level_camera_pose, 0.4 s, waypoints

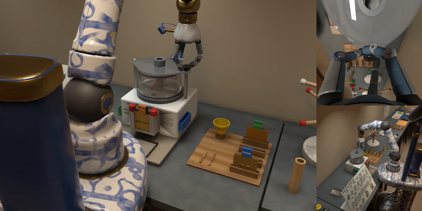R 88 394 991, -1 100 0, 81 1 58, 26, tips 0 -19 146, 13 -16 137, -1 23 141. Base. Camera 654, -1 48 88, 100 2 0
R522599498499600500581501558026t500500500i500500500m500500500 B500500500

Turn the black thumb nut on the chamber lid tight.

R522599498499600500582501558044t500486500i514523509m480497504
